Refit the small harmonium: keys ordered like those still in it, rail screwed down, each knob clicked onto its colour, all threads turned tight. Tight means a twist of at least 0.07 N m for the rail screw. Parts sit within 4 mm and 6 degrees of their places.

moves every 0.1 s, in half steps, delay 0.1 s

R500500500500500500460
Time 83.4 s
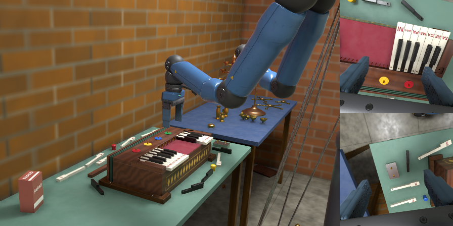C516 R588606691500600500453500412094e617572621 L507611604500600500453500412094e551563538

R499502496501504501460 L494496489501500501500
R494506489504508504460 L485490472504500504500
R488512478506516506460 L474482449507500510500
R481520465504526507460 L464476431510500513500
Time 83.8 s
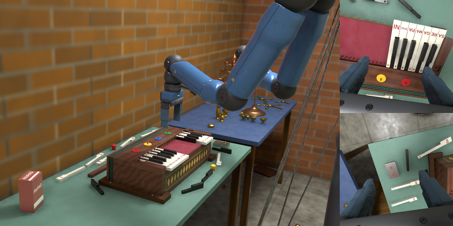C516 R587607690498600502448501414070e618573619 L505609600497600502453501412094e552565535

R477526455500532508465 L458474423510500513500
R475528454499536510500 L456472419509500514500
R475530454497536509500 L456472421510500515500
R475530454497536509500 L458472423512500514500
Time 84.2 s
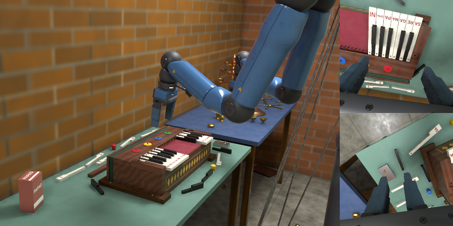C516 R582613680493600503428497430028e620575611 L495603582487599510453503412094e555570523

R474530455497536509500 L464476434509500511500
R475530454496536507500 L472482451504500510500
R475530454494536509500 L483490469503500506500
R475530454494536509500 L493496487
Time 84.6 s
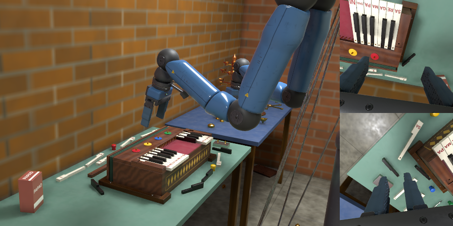C516 R576620670488599503412491453028e624577602 L488598569479596517452505412094e557573514

R475530454494536509500
R475530454494536509500
R475530454494536509500
R477530452494536509500
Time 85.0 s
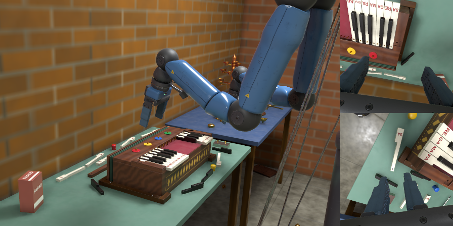C516 R570627660483598504403484480028e628578595 L487598569479596517452505412094e557574513

R477530452492536509500
R475530454492536509500
R478540459493532507500
R483554469494524506500
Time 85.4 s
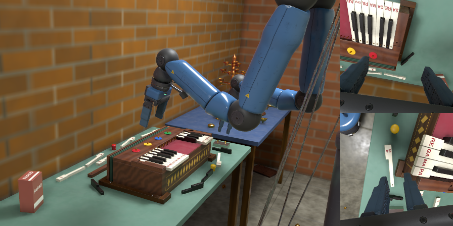C516 R565634649478598504403478508028e632577589 L487598568479596517452505412094e557574513

R488572480496514504500
R494590492500506503500
R500586497501502501500
R503568500
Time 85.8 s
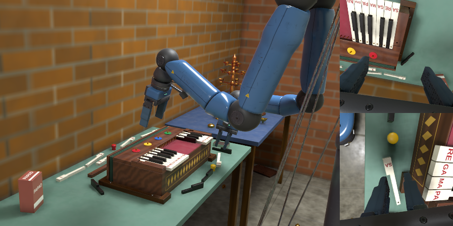C516 R563651646476597504405476518028e633577589 L487598568479596517452505412094e557574513

R501542501
R500516500500500500500
hold
hold
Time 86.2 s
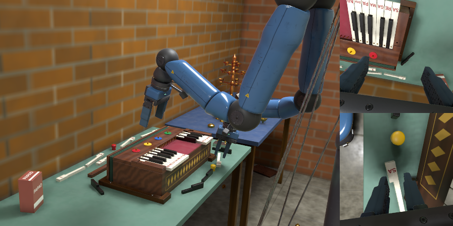C516 R563659646476597504405476518028e632578590 L487598569479596517452505412094e557574514

hold
R500500500
R500510500
R501520501
R501528501
R500532500
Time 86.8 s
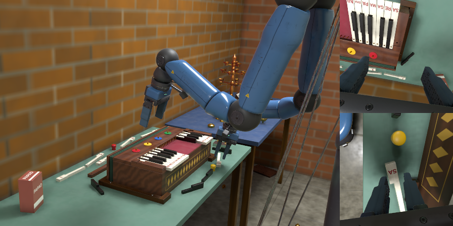C516 R563661646476597504405476518028e631578591 L487598568479596517452505412094e557574513

R500528500
R500520500
R500512500
R500508500
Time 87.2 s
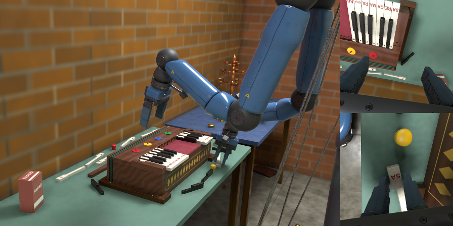C516 R563668646476597504405476518028e629578592 L487598569479596517452505412094e557574513

hold
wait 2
R501500499500500500472
hold
R500498500
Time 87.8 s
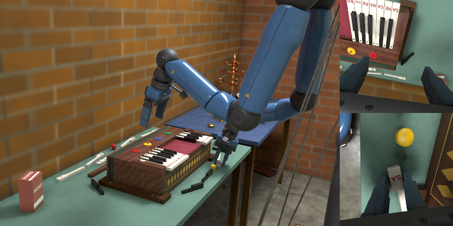C516 R563669646476597504405476518028e629578593 L487598569479596517452505412094e557574513

hold
hold
hold
R510500498
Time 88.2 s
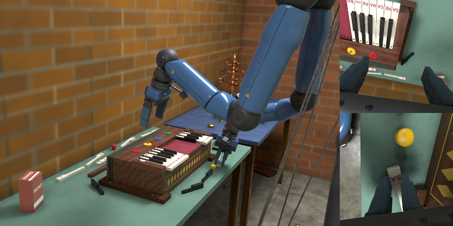C516 R563669646476597504405476518020e629578593 L487598569479596517452505412094e557574513

R524500495
R528500494
R517500497
R507500498500500500510
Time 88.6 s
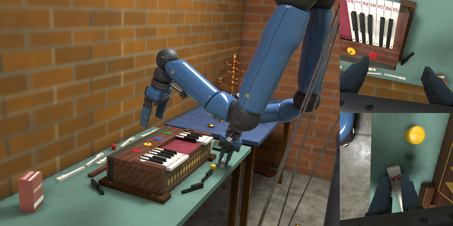C516 R567669645476597504405476518020e631578590 L487598569479596517452505412094e557574514

R503500500500500500507
hold
hold
hold
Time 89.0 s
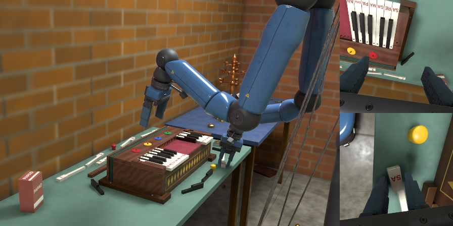C516 R568669645476597504405476518030e632578590 L487598569479596517452505412094e557574513

R500498500
R500494500
R500488500
R500486500498500493500
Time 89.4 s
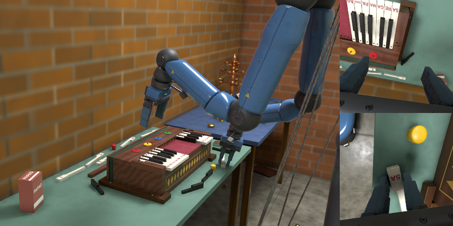C516 R568668645476597504405476518027e632578590 L487598568479596517452505412094e557574513

R500488500497500480500
R499488501494498472500
R500488500494500469500
R500490500497500475500
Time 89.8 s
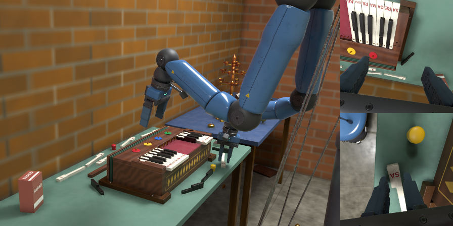C516 R568665645489599502402488518027e629578593 L487598568479596517452505412094e557574513

R500496500498500487500
hold
hold
hold
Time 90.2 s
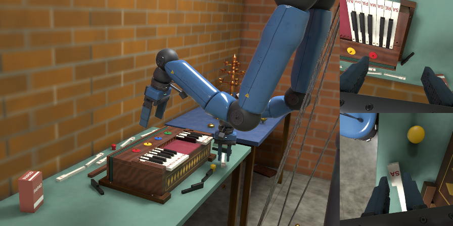C516 R568664645500600500402500518027e625577596 L487598569479596517452505412094e557574514

hold
R500510500
R501520499
R501518499
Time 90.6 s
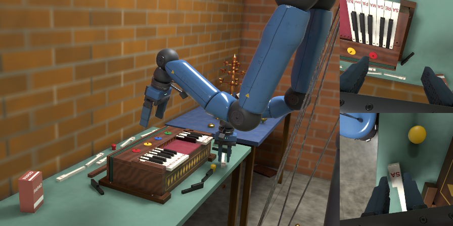C516 R568666645500600500402500518027e624577596 L487598568479596517452505412094e557574513

R500510500
hold
R500500500
hold
hold
